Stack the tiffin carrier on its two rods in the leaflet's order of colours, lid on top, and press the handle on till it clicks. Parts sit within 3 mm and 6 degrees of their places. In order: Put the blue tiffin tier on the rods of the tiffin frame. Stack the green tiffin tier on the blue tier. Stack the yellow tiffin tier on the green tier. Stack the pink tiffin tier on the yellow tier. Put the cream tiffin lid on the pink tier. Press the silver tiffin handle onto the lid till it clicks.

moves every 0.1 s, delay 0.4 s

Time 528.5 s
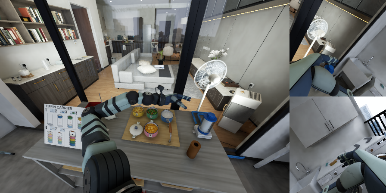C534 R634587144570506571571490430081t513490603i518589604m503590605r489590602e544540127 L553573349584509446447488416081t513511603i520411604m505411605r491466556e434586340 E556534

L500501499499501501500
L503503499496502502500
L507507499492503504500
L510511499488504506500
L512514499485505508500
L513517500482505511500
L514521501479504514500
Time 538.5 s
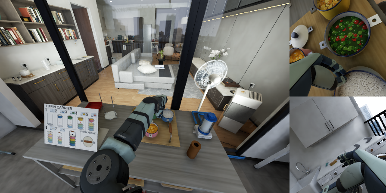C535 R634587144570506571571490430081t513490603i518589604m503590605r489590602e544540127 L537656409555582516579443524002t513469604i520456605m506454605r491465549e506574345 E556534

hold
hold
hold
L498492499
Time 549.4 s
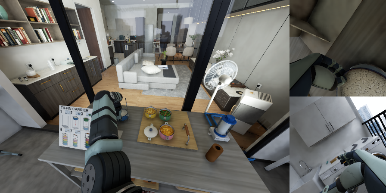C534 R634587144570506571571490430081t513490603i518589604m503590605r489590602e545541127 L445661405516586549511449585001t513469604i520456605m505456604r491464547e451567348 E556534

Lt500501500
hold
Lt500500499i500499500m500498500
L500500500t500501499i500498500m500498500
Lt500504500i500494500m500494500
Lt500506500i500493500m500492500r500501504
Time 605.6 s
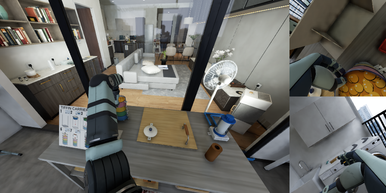C534 R634587144570506571571490430081t513490603i518589604m503590605r489590602e545541127 L444623407508586551511448585006t512472604i520452605m505453604r491464546e457544341 E556534

Lr500500503
hold
hold
L500491499t500504500i500496500m500496500
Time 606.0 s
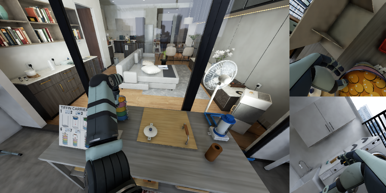C534 R634587144570506571571490430081t513490603i518589604m503590605r489590602e545541127 L444623407508586551511448585017t512476604i520446605m505447605r491466552e456544341 E556534

L501483499t500507500i500492500m500492500
L507475496499502502500t500510500i500490500m500489500
L515476492497504504500t500508500i500492500
L528492488495507508500
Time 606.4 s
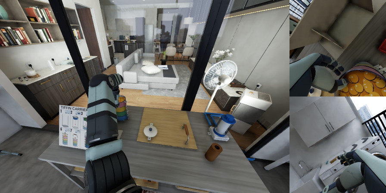C534 R634587144570506571571490430081t513490603i518589604m503590605r489590602e545541127 L444623407508586551511448585017t513475604i520446605m506446605r491466555e456544341 E556534

L538512484494509511500
L543523482493510513500e538496501
L544526481494510514500
L544527481495511514500
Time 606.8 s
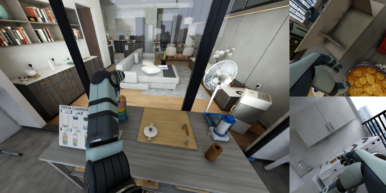C534 R634587144570506571571490430081t513490603i518589604m503590605r489590602e545541127 L446615406507586550513449585033t513483604i520438605m506437605r491466555e461539339 E556534

L543527480495511514500
L543527480496510514500
L544527480497510514500
L544528480498511514500
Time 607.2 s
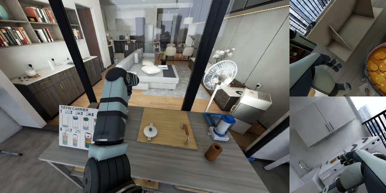C534 R634588144570506571571490430081t513490603i518589604m503590605r489590602e544541127 L463622398497591541535462586039t512486604i520435605m506435605r491466555e476537340 E556534

L543528480499511514500
L543528480499510514500
L542527480500510514500
L539526481501510514500
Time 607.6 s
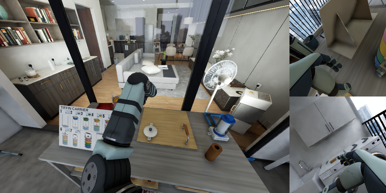C534 R634588144570506571571490430081t513490603i518589604m503590605r489590602e544541127 L481633390484591537554477581039t512486604i520435605m506435605r491466555e496543340 E556534

L535523483501509512500
L526517487501506508500
L516511491501504505500
L506505496
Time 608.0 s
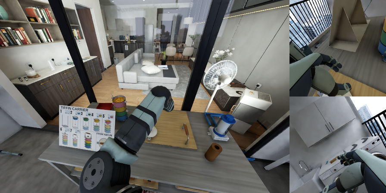C534 R634588144570506571571490430081t513490603i518589604m503590605r489590602e544541127 L497643384472588539568489573039t512486604i520435605m506435605r491466555e518556334 E556534

hold
hold
hold
hold
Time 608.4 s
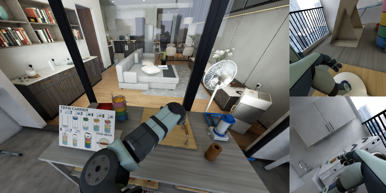C534 R634588144570506571571490430081t513490603i518589604m503590605r489590602e543541127 L510652377463581545577500564039t512486604i520435605m506435605r491466555e530569326 E556534

hold
L498500501
L498500502
hold
hold
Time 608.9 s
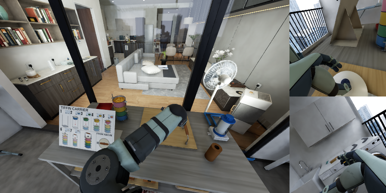C534 R634588144570506571571490430081t513490603i518589604m503590605r489590602e544541127 L511652377463581545577500564039t512486604i520435605m506435605r491466555e531570325 E556534

hold
L498506501
L498513501
L498519501
L498520500
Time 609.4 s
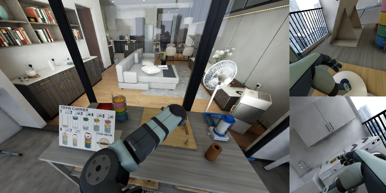C534 R634588144570506571571490430081t513490603i518589604m503590605r489590602e544541127 L511652377463581545577500564039t512486604i520435605m506435605r491466555e531570325 E556534

L498518500
L499514500
L499508499
hold
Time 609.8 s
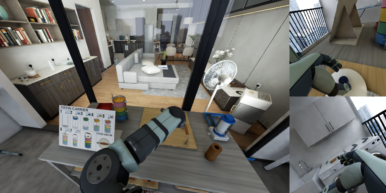C534 R634588144570506571571490430081t513490603i518589604m503590605r489590602e544541127 L511656378463581545577500564039t512486604i520435605m506435605r491466555e531574326 E556534

hold
hold
Lt500498500i500501500m499501500
Lt500495500i500505500m499505500
